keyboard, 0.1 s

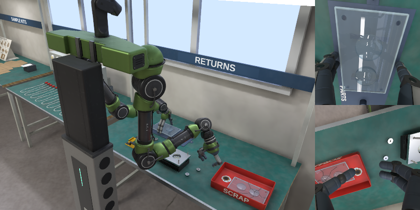R 279 930 1123, -1 99 10, -66 -8 75, 48, tips 0 -33 130, 12 32 131, -12 31 131. L 60 1054 1687, -1 100 -1, 64 1 76, 126, tips 0 75 145, 12 -74 147, -12 -74 146. Base. Camera 1862, 0 45 89, 100 0 0

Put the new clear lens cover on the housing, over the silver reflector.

L> x6
